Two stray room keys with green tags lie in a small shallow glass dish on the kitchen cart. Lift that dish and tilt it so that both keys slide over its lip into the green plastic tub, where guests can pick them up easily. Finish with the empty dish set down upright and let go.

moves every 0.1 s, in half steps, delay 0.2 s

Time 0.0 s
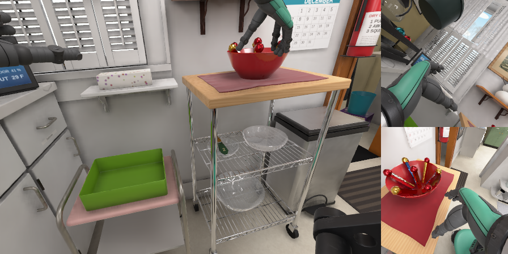C526 R547508388479589541595509529096t515488623i521606624m504606625r487607622l472604602e608436374 L445497319534489593588539473096t515512623i521394624m504394625r487393622l472396602e484520192

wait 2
Ri501500500r500489501l500498501
Ri502500500m501500500r500458494l502476507
Rm502500500r502436467l506446496
Rm502500500r503449447l507439468
Ri501500500r502476456l504462454
Rl502488463
Rl500500483
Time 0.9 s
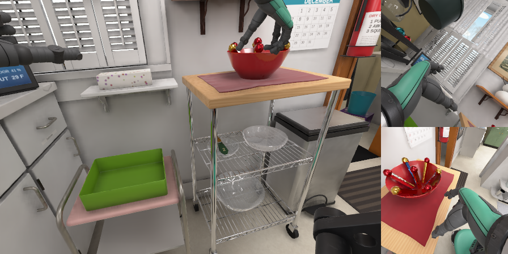C526 R547508388479589541595509529096t515488623i523606624m506606625r489543591l477551598e608436374 L445497319534489593588539473096t515512623i521394624m504394625r487393622l472396602e484520192

Rt500501500m500499500r500501495l501500494
R494504503493508499500r500500498e483484497
R486510506483522497500i500498501r500501497e460470498
R473518502472540500500t500502501m500498500e445476502
R465528490462552505500t500503501i500497501m500499500
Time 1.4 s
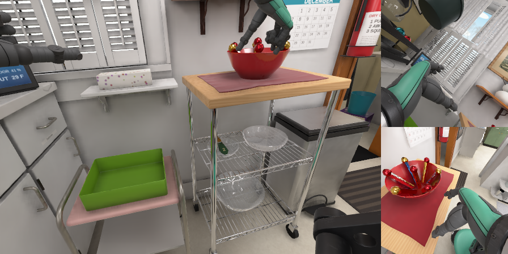C526 R546509388481590539596510525096t515489623i524605624m506606625r490540568l479539560e604433374 L446497319534489593588539473096t515512623i521394624m504394625r487393622l472396602e484520192

R463538475459558510500t500504501r500500499
R470544459461562517500t500508502i500498501m500498501r500500499l500500499
R478550442463564523500t500504500i500498500m500497500l500501500
R486554428468566527500i500496500m500495500
R492558417472568529500t500502499i500499499l500500501
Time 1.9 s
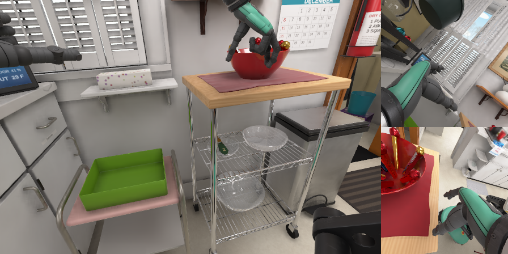C526 R539517383488598519596516479095t515493624i524602625m506604625r490540566l479539559e595434376 L445497319534489593588539473096t515512623i521394624m504394625r487393622l472396602e484520192

R496564412475568529500t500502500i500502499m500495500
R496568418476568527500t500505500i500498498m500495500
R496574429478570526500i501497498m500495500
R495578448479572524500t500505500i501507498m500495500
R494582466482572521500t500504500i500511499m500495500
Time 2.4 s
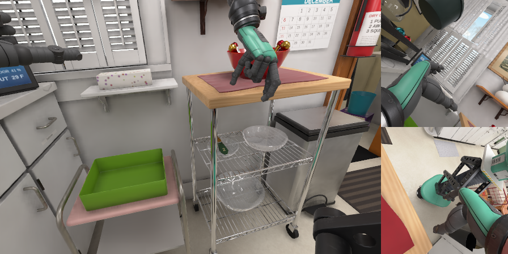C526 R535534361471595508557523421080t515500624i523594627m506596625r490540566l478539560e609452379 L445497319534489593588539473096t515512623i521394624m504394625r487393622l472396602e484520192

R494582483485572521500t500505500i500509499m500495500e586626461
R494582497488572521500t500504500m500495500e586630444
R496578507492574523500t500505500m500495500e580614430
R499574516497574523500t500501500m500499500
R502564518499572524500t500511500i500496501m500495499r500500499l500500499
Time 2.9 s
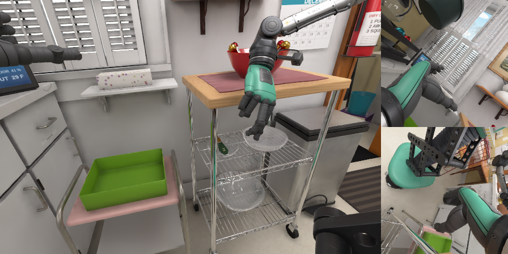C526 R533552356462591515500516401075t515506624i524602626m506589625r490540566l478539560e625474372 L445497319534489593588539473096t515512623i521394624m504394625r487393622l472396602e484520192

R506556520497572525500t500502500i500500499m500497500r500500501l501500500
R512548523496572530500t500504500i500496499m500495500r500500501
R516544524496570533500t500502500i500495498m500495500
R522540527496568533500e540560379
R523534528495568534500t500503500i500492499m500495500e526558377
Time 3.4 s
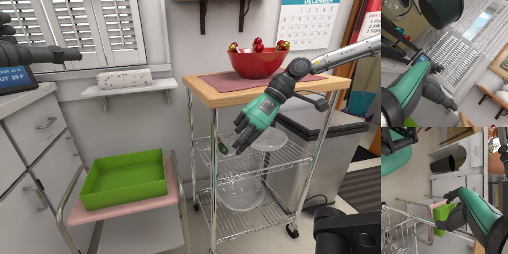C526 R533568362461584537438506422064t515512624i523597627m506584625r490540566l479539560e641493352 L445497319534489593588539472096t515512623i521394624m504394625r487393622l472396602e484520192

R522530529495568537500t500503500i500489500m501495500e511552382
R522528532493568538500i500487500e500544400
R519524535493566541500t500503500i500488500m500495500 L500498500
R516522535493564541500t500503500i500495500
R509520540493564541500t500503500i500495500m500496500
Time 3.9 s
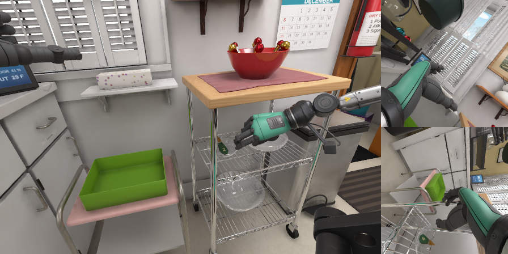C526 R539577371465576555407478472048t515516624i523582625m507576625r490540567l479539560e646506323 L445497319534489593588539473096t515512623i521394624m504394625r487393622l472396602e484520192

R503520542493564541500t500504500i500495500
R499518544493564544500t500504500
R495518545493564544500t500505499i500498500m500497500r500500499
R491516547493564544500t500512498i500495499m500494499r500500497l500500498
R486516548495562542500t500501500i500499500m500500501r500500499l499500500
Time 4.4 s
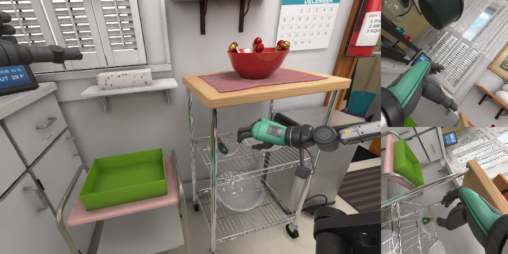C526 R542583384475569568425442531035t515522624i523572625m507571625r490540567l479539560e635520309 L446497319534489593588539473096t515512623i521394624m504394625r487393622l472396602e484520192

R485514547495562542500t500503500i500498500m500499500l500500499e418554498
R485514547495560542500t500495501i500501501m500503501r500500501l500500501e424544526
R488512541496552535500m500502500r500500501e434532536
R490506533497538525500e447522529
R493502518497524514500e468512519
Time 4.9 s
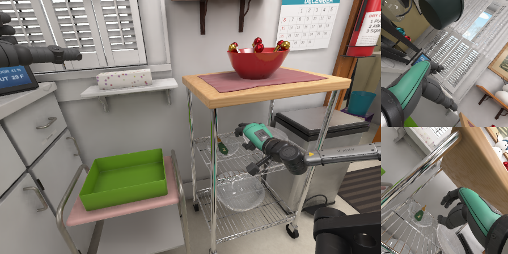C526 R540587395487566574472426561028t515526624i523570625m507569625r490540565l478539559e619531308 L445497319534489593588539473096t515512623i521394624m504394625r487393622l472396602e484520192

R497500509499510507500
hold
hold
hold
hold
